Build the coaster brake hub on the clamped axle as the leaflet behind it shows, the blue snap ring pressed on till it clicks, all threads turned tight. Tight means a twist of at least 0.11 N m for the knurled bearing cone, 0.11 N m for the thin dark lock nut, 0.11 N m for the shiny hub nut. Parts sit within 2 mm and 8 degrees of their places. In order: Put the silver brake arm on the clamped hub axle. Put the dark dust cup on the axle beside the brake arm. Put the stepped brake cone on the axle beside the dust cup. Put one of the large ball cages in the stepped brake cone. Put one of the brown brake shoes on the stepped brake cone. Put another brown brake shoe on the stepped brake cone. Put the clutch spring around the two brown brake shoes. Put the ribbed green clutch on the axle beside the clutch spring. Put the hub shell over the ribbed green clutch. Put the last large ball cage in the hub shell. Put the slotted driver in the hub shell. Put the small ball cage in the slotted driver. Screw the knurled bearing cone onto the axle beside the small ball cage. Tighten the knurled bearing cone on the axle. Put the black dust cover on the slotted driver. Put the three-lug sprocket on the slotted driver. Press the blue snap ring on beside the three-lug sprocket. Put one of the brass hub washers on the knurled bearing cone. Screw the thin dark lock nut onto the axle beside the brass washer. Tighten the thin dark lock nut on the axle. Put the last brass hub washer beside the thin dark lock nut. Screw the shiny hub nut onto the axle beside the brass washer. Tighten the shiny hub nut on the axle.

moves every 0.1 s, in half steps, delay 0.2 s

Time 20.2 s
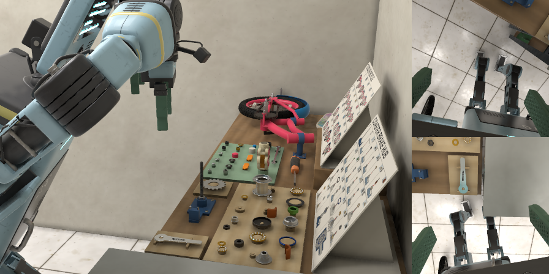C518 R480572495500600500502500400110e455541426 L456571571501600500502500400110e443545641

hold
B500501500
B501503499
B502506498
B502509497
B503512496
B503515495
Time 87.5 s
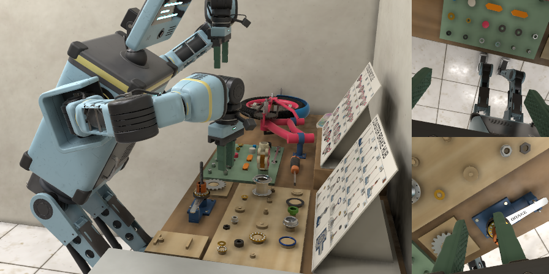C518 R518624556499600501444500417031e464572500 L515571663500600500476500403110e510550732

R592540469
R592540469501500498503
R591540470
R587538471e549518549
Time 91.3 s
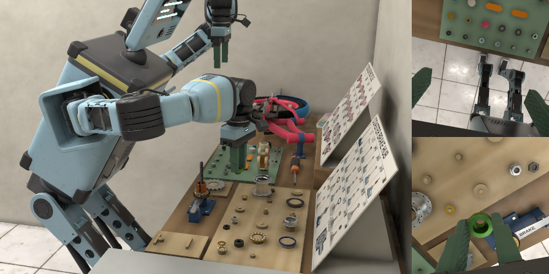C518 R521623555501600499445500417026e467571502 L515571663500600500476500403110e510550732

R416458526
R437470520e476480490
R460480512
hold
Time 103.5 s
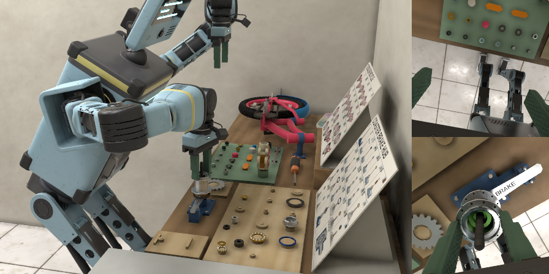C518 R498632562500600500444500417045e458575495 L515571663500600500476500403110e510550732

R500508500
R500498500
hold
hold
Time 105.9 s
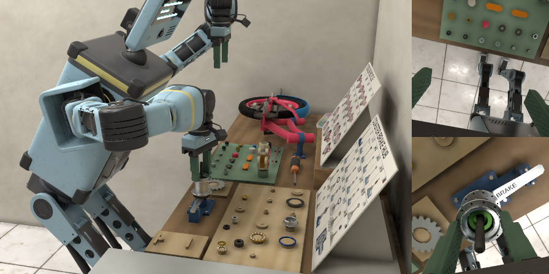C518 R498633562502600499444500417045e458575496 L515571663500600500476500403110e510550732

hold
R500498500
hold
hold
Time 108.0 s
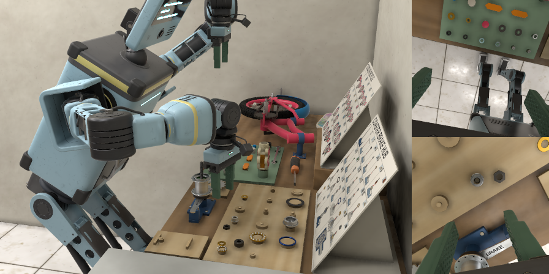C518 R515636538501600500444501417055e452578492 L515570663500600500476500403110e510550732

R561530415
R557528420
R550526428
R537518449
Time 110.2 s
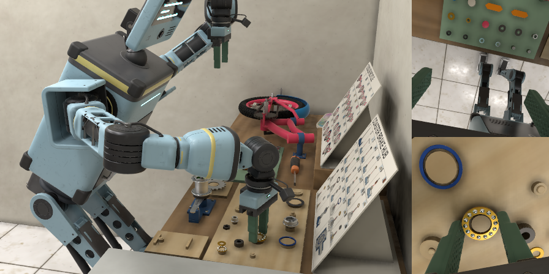C518 R534651512500600500444500417040e459587495 L515571663500600500476500403110e510550732

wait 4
R499476502e498486499
R496454505e496474499
R485448520
R470456541
R457458562
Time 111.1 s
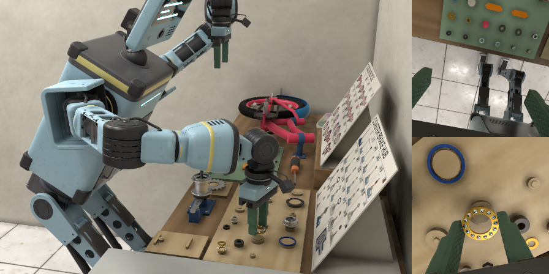C518 R533645513500600500444500417040e459584495 L515570663500600500476500403110e510550732

R449454574502500501500
R443452578
R443452578
R445452581e496474501 Le501500498
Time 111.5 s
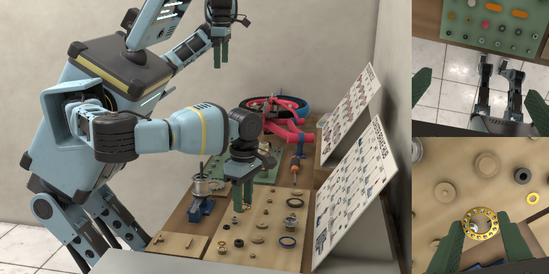C518 R524636527501600500444500417040e454580493 L515571663500600500476500403110e510550732

R445452581e501472504
R445452581e506470508
R443452580
R446454577
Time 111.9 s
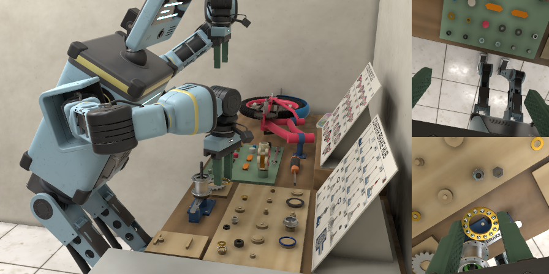C518 R510624546501600500444500417040e453574493 L515571663500600500476500403110e510550732

R452460571
R465478552
R477502533
R491534514
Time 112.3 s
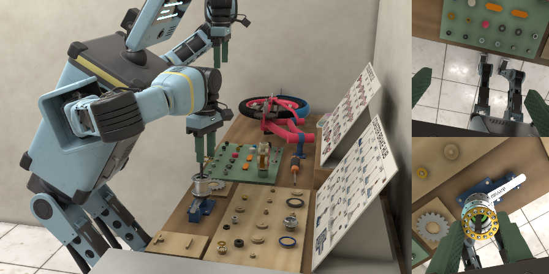C518 R500616560501600500445500417040e456568496 L515571663500600500476500403110e510550732

R499558504e505520497
R500562500
R500550500
R500528500
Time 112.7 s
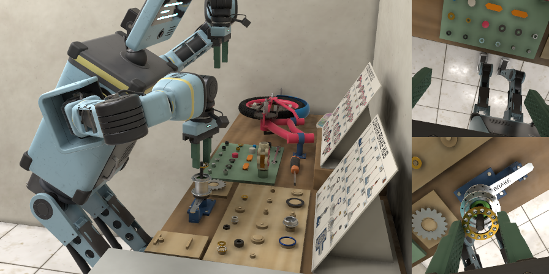C518 R499626561500600500444500417040e458572496 L515571663500600500476500403110e510550732

hold
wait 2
R500502500
R499504502
R497508501
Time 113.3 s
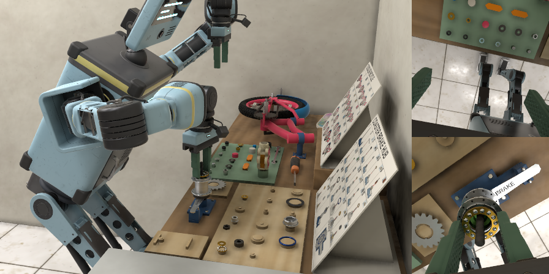C518 R499630562500600500444500417040e458574496 L515571663500600500476500403110e510550732

R500508500
R500506500
R500502500
hold
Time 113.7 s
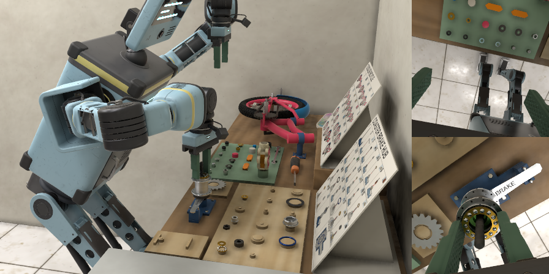C518 R498631562500600500444500417040e458575495 L515571663500600500476500403110e510550732

hold
R500502500500500500512
hold
hold
hold
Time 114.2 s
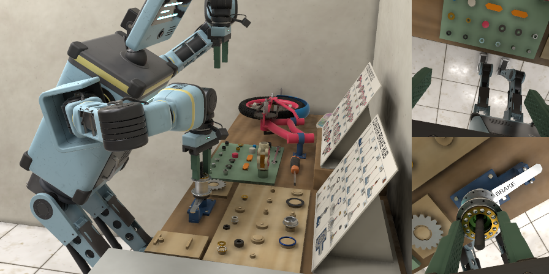C518 R498632562500600500444500417052e458575496 L515571663500600500476500403110e510550732

R503490499
R505476497
R518476489
R537492476500504500500
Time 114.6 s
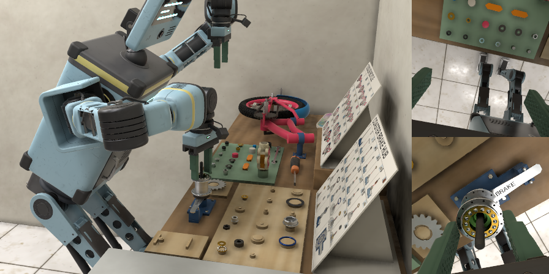C518 R499630561500600500444500417052e458574496 L515571663500600500476500403110e510550732

R558508462500506500500e507504504
R577518449500508500500e511504506
R589520445500508500500
R592520441500508500500
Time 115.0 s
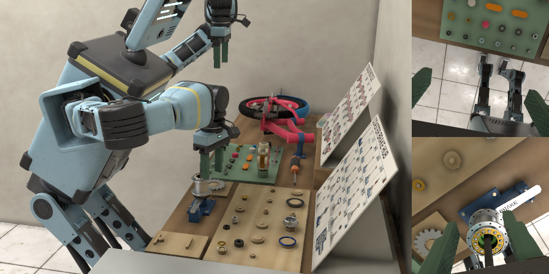C518 R508629555500600500442500418052e458574496 L515571663500600500476500403110e510550732

R592520441500508500497
R592520441499508497500
R592520441499508497500
R594520442498508499500e544508533
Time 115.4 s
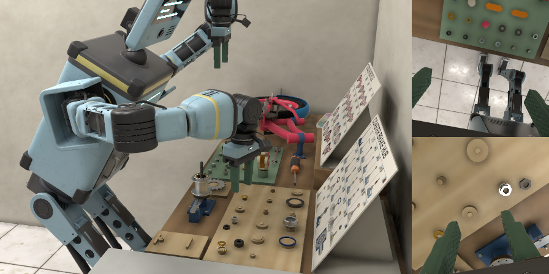C518 R528633543499600501437500422049e464577498 L515571663500600500476500403110e510550732

R592520443498508499500e547510538
R584516447499508497500e550514541
R568514457499506497500e542512539
R547508471499504497500e534504532
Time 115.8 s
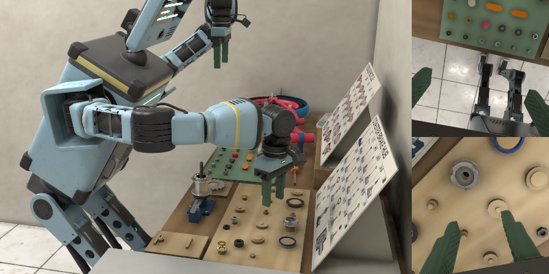C518 R547638531499600501433500426049e473580505 L515571663500600500476500403110e510550732

R526506485
R510502495
hold
hold
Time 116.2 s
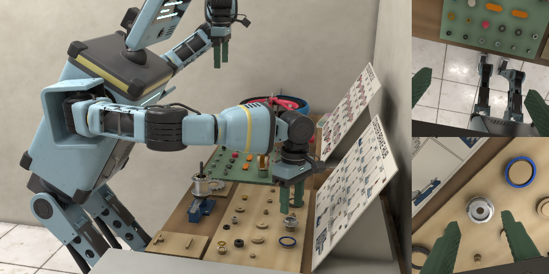C518 R556639526500600500431500428049e480581512 L515571663500600500476500403110e510550732

R500520500500504500495
R500540500500504500494
R500544500
R500530500500502500500
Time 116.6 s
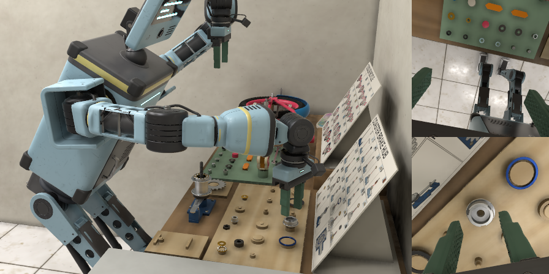C518 R556644526500600500429500429043e480583512 L515571663500600500476500403110e510550732

R500516500
hold
hold
R500500500500500500460
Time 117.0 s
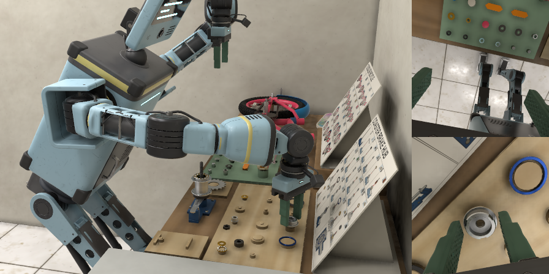C518 R556648526500600500429500430043e480585512 L515571663500600500476500403110e510550732

R500500500500500500460
R500500500500500500464
hold
hold
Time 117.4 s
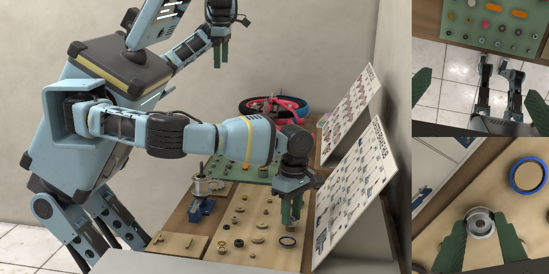C518 R556648526500600500429500430033e480585512 L515571663500600500476500403110e510550732

hold
R499478502
R495456503
R479448512
R460456525
R440456537
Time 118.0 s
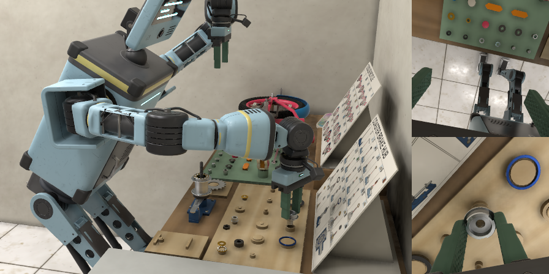C518 R554641527500600500429500430033e479582511 L515571663500600500476500403110e510550732

R427454546500498500500
R421454550
R420454552e460470475
R420454552
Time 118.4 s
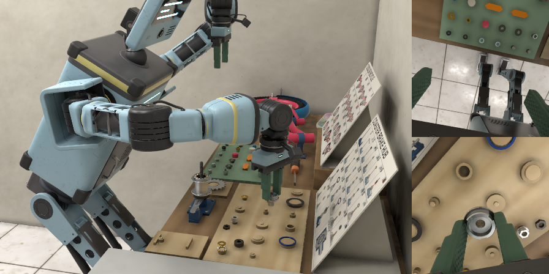C518 R542633534501600499429500429033e472578505 L515571663500600500476500403110e510550732

R418452552501498503500
R420450552
R420454552
R420454552
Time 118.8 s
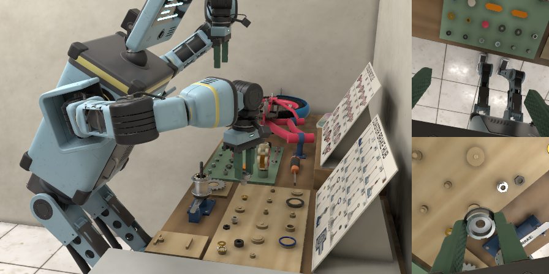C518 R525623545501600499430500428033e463573499 L515570663500600500476500403110e510550732

R420454552e478468495
R425456550501498503500
R436462542
R455474530
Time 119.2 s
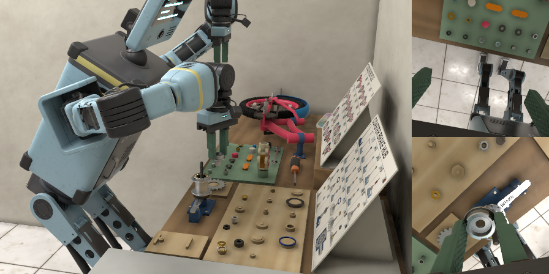C518 R506612557501600499431500428033e458566497 L515570663500600500476500403110e510550732

R471482518
R487492508
R497498503
hold
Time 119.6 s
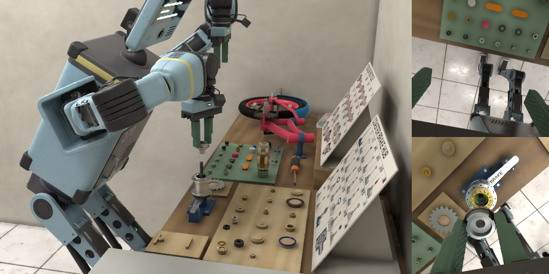C518 R499608561500600500431500428033e457564498 L515571663500600500476500403110e510550732

hold
R500520500
R500538500501500498500
R500538500
R500528500
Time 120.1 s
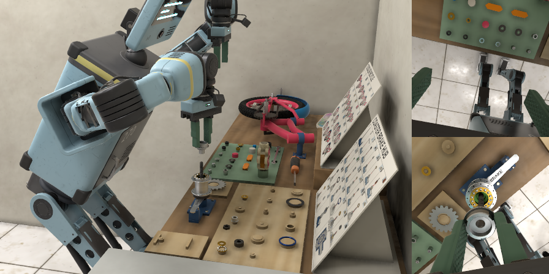C518 R499609562500600500431500428033e457564498 L515571663500600500476500403110e510550732

R498534499e497510495
R500546500e501516496
R502558501e504524495
R500560500e504526495
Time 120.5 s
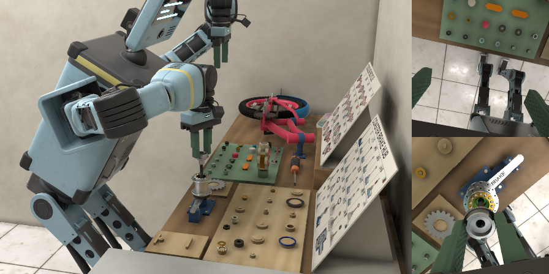C518 R499619562500600500431500428033e457569496 L515571663500600500476500403110e510550732

R500546500e503522497
R500528500e501510498
R500512500e499504497
hold
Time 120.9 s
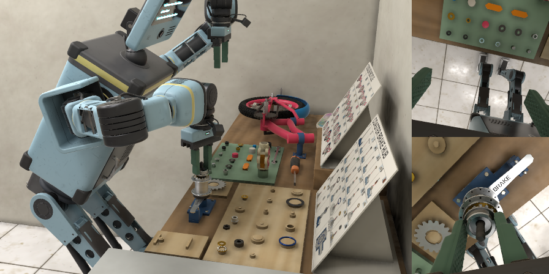C518 R499629562500600500431500428033e458573496 L515571663500600500476500403110e510550732

hold
hold
R500500500
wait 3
R500500500500500500511
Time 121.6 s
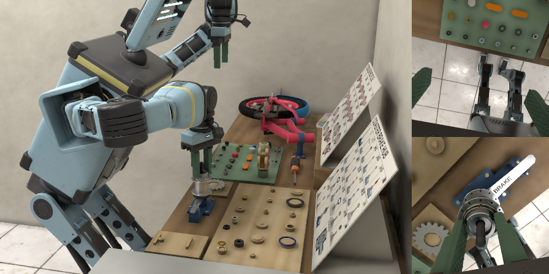C518 R499630562500600500431500428033e458573496 L515571663500600500476500403110e510550732

hold
hold
hold
R500490500
R500468500
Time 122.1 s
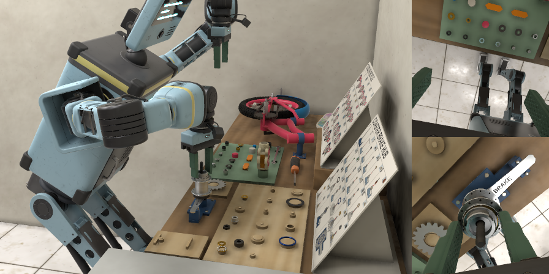C518 R499630562500600500431500428044e458573496 L515571663500600500476500403110e510550732

R501448498
R503442490
R506456475
R510488451
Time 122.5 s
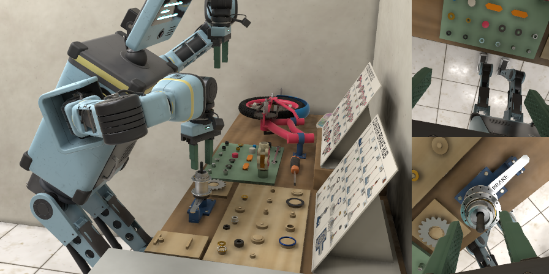C518 R499622561501600500431500428044e457571496 L515571663500600500476500403110e510550732

R514518429500500500497e457518476
R518538411500498500497e447528470
R519546401e446536472
R520548399500500500500e452532478
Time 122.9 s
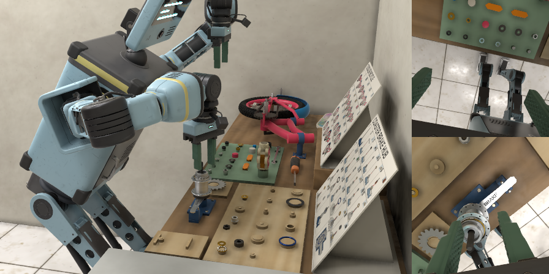C518 R501621549501600500431501428041e451571493 L515571663500600500476500403110e510550732

R520546399
R520548399
R519548401498500499497
R520546399
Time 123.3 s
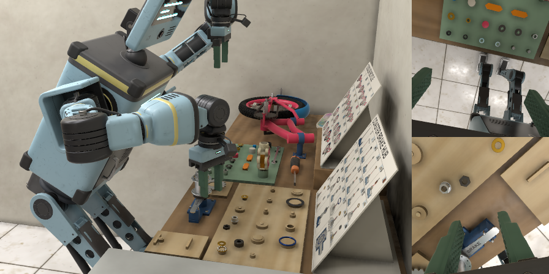C518 R506631528500600501431501427041e440578488 L515571663500600500476500403110e510550732

R519546401
R519544407
R516536423
R511524447
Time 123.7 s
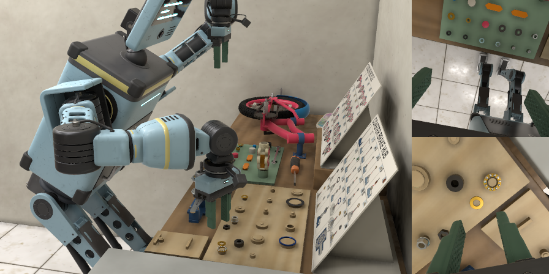C518 R510643504500600501431501427038e435584486 L515571663500600500476500403110e510550732

R505514470e502496501
R504504489
hold
hold
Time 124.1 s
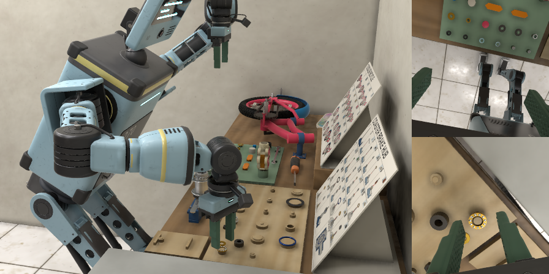C518 R512646496501600501431501427038e435585486 L515570663501600500476500403110e510550732

hold
R499512508500500500494
R497526516499500502500
R498528514
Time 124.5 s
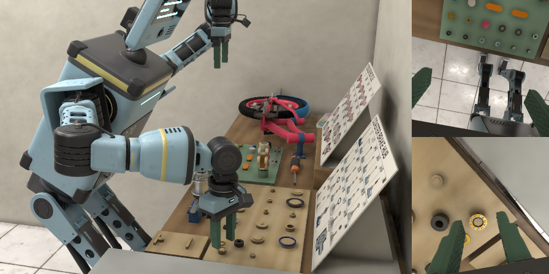C518 R512647497501600500431501427032e435585486 L515571663500600500476500403110e510550732

R498520506
R499510502
hold
hold
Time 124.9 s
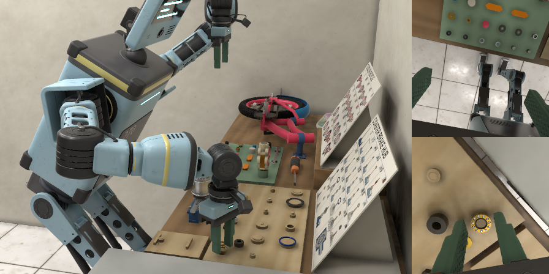C518 R512651499500600500431500427032e436586486 L515571663500600500476500403110e510550732

R500500500500500500468
hold
hold
hold
hold
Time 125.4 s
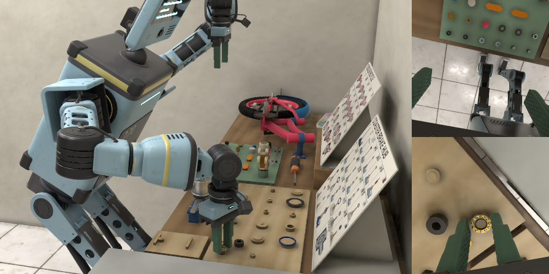C518 R512651499500600500431500427023e436586486 L515571663500600500476500403110e510550732

hold
R499478502
R498456506
R496450524
R491456548
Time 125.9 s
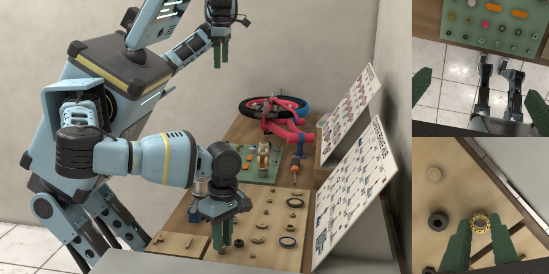C518 R512648499500600500431500427022e436586486 L515571663500600500476500403110e510550732

R487458574
R483456587
R480456594e515478505 Le498500499
R482454595
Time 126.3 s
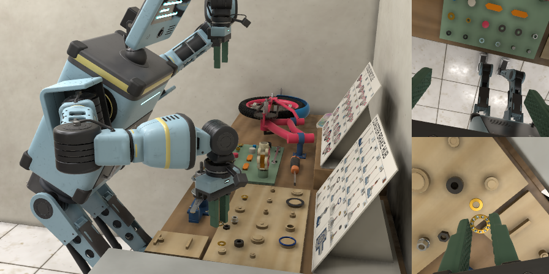C518 R509639511500600500431500427022e436583486 L515571663500600500476500403110e510550732

R482454595502500501500
R482454595
R480456594
R480456594e544468520
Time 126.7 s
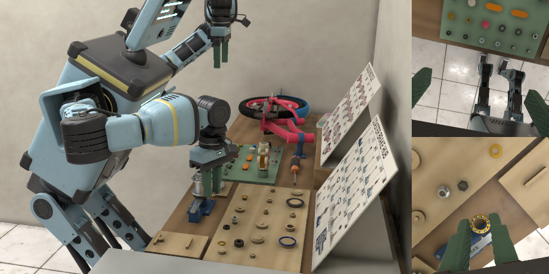C518 R505628534500600500431500427022e442577488 L515570663500600500476500403110e510550732

R482456595e548460526
R483456591e551460531
R484466575e543468529
R488480557
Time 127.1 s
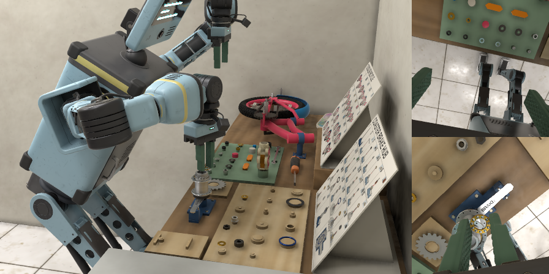C518 R501619551500600500431500427022e449572492 L515571663500600500476500403110e510550732

R494512532
R498540512
R499552502
R501548498
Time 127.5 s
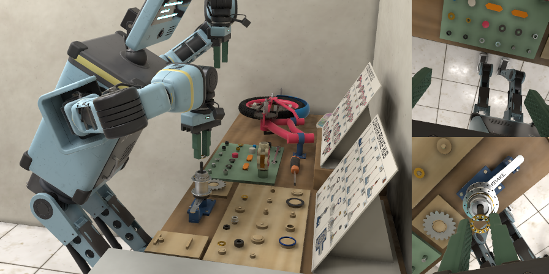C518 R499618562500600500431500427022e457567497 L515571663500600500476500403110e510550732

R500530500
R500510500
hold
hold
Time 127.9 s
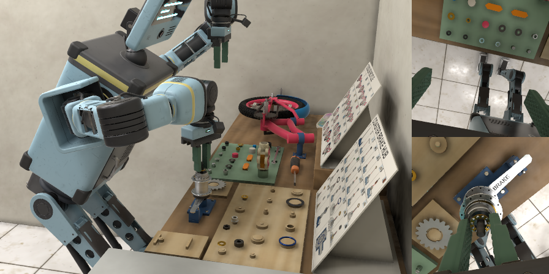C518 R499626562500600500431500427022e458572496 L515571663500600500476500403110e510550732

R500502500
R501504498
R501508498
R500508500
R500506500
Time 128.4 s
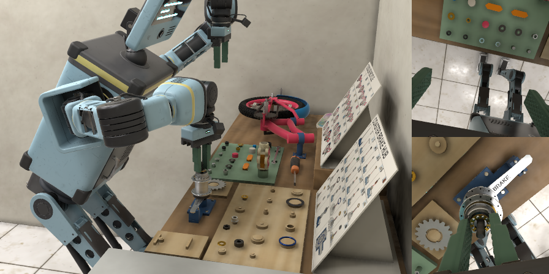C518 R499627561500600500431500427022e458572496 L515571663500600500476500403110e510550732

hold
hold
hold
R500500500500502500511
hold
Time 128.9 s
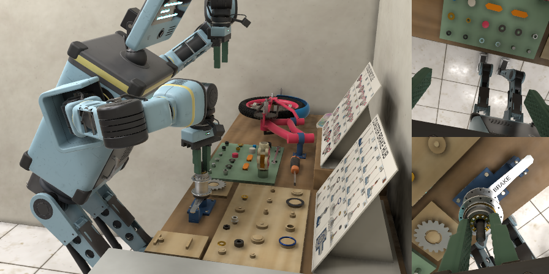C518 R499628561500600500431500427022e458573496 L515571663500600500476500403110e510550732

R500500500500500500500
hold
R500488500
R500464500e495476503
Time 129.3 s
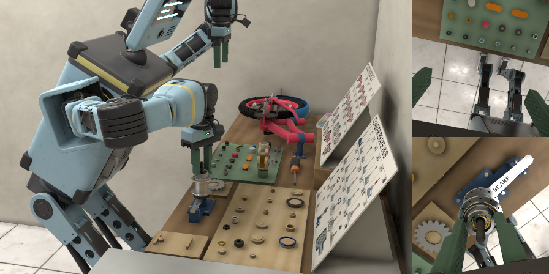C518 R499628561500600500431500428033e458573496 L515571663500600500476500403110e510550732

R501450496
R505450491500498500500
R510470476500496500500
R518498456500492500500
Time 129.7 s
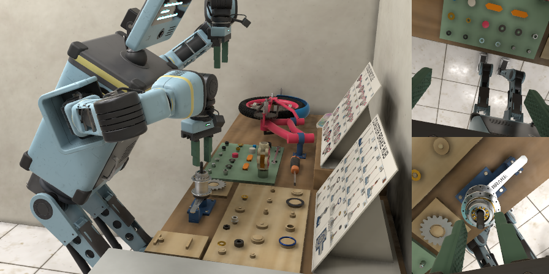C518 R499620561500600500431500428033e457569496 L515571663500600500476500403110e510550732

R525524436500488500500
R531538422500486500500
R534544414500486500503
R534544412498484499500e473526485
